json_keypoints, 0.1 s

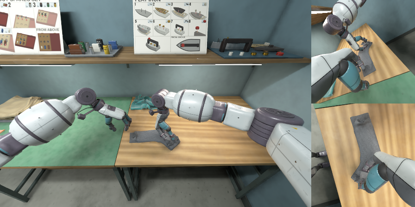R 648 -86 824, -56 -56 -62, 43 44 -79, 22, tips 21 37 153, 30 79 155, 6 79 154. L 680 207 879, 1 -3 -100, -15 99 -3, 44, tips 21 -26 153, 30 -91 155, 6 -90 155. Base. Head 0 37. Camera 224 0 1403, 80 0 -60, 0 -100 0
{"right": {"points": [714.7, -18.9, 897.7, 638.6, -94.9, 840.4, 656.8, -76.4, 807.2], "thumb": [21.0, 36.6, 153.4], "index": [29.9, 79.4, 154.7], "middle": [5.7, 78.9, 154.2]}, "left": {"points": [678.4, 210.6, 998.8, 674.7, 238.8, 877.8, 684.4, 175.2, 879.8], "thumb": [21.4, -25.7, 153.4], "index": [30.1, -90.5, 154.7], "middle": [6.0, -90.4, 154.7]}, "base": [0.0, 0.0, 0.000], "head": [0.000, 0.648]}

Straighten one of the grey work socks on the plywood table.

{"right": {"points": [716.4, -17.3, 899.3, 639.9, -93.7, 842.8, 658.7, -74.5, 808.3], "thumb": [21.1, 35.3, 153.5], "index": [29.9, 79.1, 154.7], "middle": [5.7, 79.7, 154.6]}, "left": {"points": [678.5, 210.5, 998.8, 674.7, 239.0, 877.8, 684.4, 175.0, 879.8], "thumb": [21.5, -25.4, 153.4], "index": [30.1, -90.6, 154.7]}, "base": [0.0, -0.1, 0.000]}
